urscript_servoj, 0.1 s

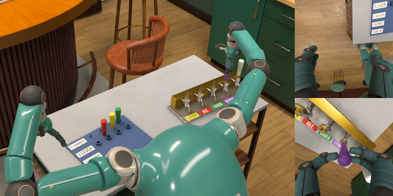R joints 97 87 -69 49 -83 96 -150, 522 -610 173, 0 0 -100, 72 -70 0, 23, tips 0 -21 129, 12 20 130, -12 20 130. L joints 133 124 -75 123 -58 116 -56, 276 421 308, 0 -1 -100, 0 -100 1, 126, tips 0 75 145, 12 -74 147, -12 -74 147. Torso joints 414. Base. Camera -745 634 1335, 67 -41 -62, -50 -87 4
servoj([1.6976, 1.5243, -1.2026, 0.8606, -1.4507, 1.6823, -2.6162]) # right
rq_move(208) # right
set_thumb([0.000, -0.021, 0.129]) # right
set_index([0.012, 0.020, 0.130]) # right
set_middle([-0.012, 0.020, 0.130]) # right
servoj([2.3296, 2.1690, -1.3040, 2.1386, -1.0112, 2.0186, -0.9767]) # left
rq_move(0) # left
set_thumb([0.000, 0.075, 0.145]) # left
set_index([0.012, -0.074, 0.147]) # left
set_middle([-0.012, -0.074, 0.147]) # left
set_torso([0.414])
set_base([0.000, 0.000, 0.0000])

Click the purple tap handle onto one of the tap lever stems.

servoj([1.7122, 1.5209, -1.2013, 0.8502, -1.4594, 1.6978, -2.6198]) # right
rq_move(219) # right
set_index([0.012, 0.015, 0.130]) # right
set_middle([-0.012, 0.015, 0.131]) # right
